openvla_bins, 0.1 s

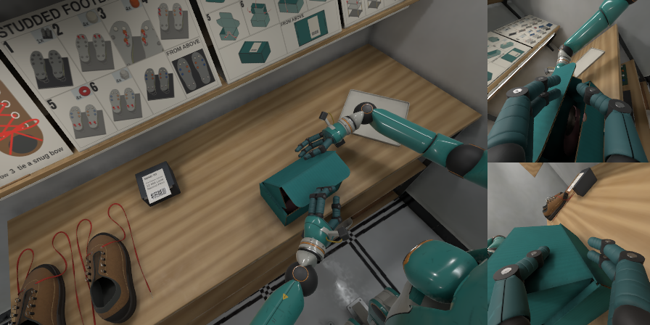R 201 -30 857, -83 56 7, -7 -24 97, 58, tips 0 -38 145, 12 37 147, -12 37 147. L 237 90 694, 47 -72 52, 63 68 37, 23, tips 0 21 145, 12 -20 146, -12 -19 146. Base. Camera 1636, -10 -54 -84

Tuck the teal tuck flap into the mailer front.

128 128 128 128 128 128 117 128 128 128 128 128 128 128 128 128 130 127 137 128 128 128 47 128 128 128 128 128 128 128 128 128 128 128 128
